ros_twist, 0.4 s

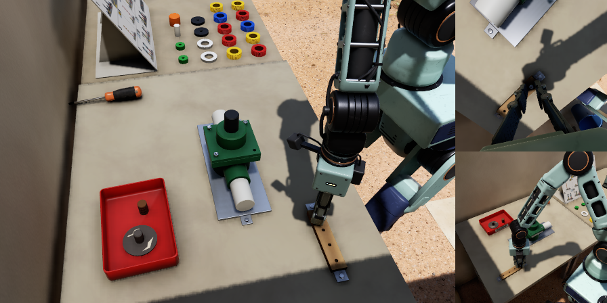R 363 180 35, -1 0 -100, -67 -74 1, 21. Base. Camera 726 516 717, -27 -62 -74, -92 40 1

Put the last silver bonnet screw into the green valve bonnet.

twist: {linear: {x: 0.000, y: 0.000, z: 0.000}, angular: {x: 0.00, y: 0.00, z: 0.00}}
gripper: {position: 0.000}
cmd_vel: {linear: {x: 0.000, y: 0.000}, angular: {z: 0.000}}
